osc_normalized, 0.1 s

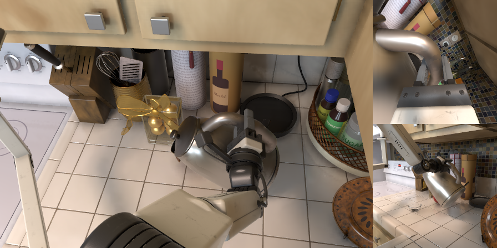R 525 247 1211, 66 75 2, 35 -34 87, 27. Camera 195 -68 1740, 33 55 -77, 81 -58 -7

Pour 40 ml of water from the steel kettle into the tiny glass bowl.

[-0.032, 0.006, -0.001, -0.030, -0.044, 0.066, 0.48]
